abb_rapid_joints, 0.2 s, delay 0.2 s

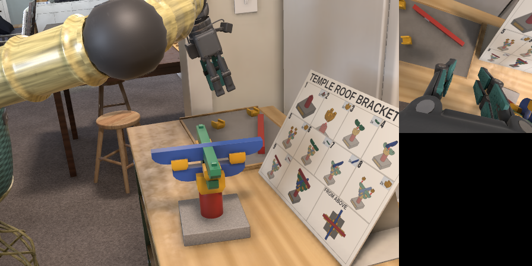R joints 109 40 82 110 89 84 72, 745 -100 240, 29 -2 -96, -5 -100 0, 48. Torso joints 640. Camera 401 -1163 560, 23 90 -38, 96 -28 -7
MoveAbsJ [108.6,40.2,82.3,109.9,88.6,84.3,72.5], vmax, fine, tool0;
g_MoveTo 48.2;
Set_torso [640.3];

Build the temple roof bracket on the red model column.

MoveAbsJ [105.2,29.1,82.1,99.0,86.0,81.1,69.7], vmax, fine, tool0;
